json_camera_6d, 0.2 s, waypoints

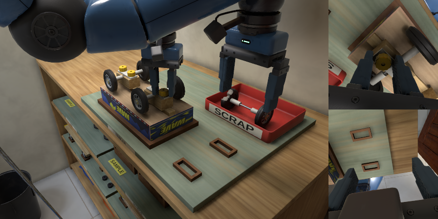R 160 -30 489, 3 86 52, 60 40 -69, 94. L -2 -52 672, 3 85 52, -96 -12 26, 34. Base. Camera 1248, -3 -86 -52
{"right": {"position": [0.160, -0.030, 0.489], "rotation": [0.797, -0.334, 0.503, 0.603, 0.396, -0.693], "gripper": 0.094}, "left": {"position": [-0.002, -0.052, 0.672], "rotation": [-0.286, 0.509, -0.812, -0.958, -0.123, 0.260], "gripper": 0.034}, "base": [0.000, 0.000, 0.000]}

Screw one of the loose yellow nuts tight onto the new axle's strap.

{"right": {"position": [0.160, -0.030, 0.489], "rotation": [0.797, -0.334, 0.503, 0.603, 0.396, -0.693], "gripper": 0.094}, "left": {"position": [-0.002, -0.052, 0.672], "rotation": [-0.287, 0.509, -0.812, -0.957, -0.123, 0.261], "gripper": 0.014}, "base": [0.000, 0.000, 0.000]}
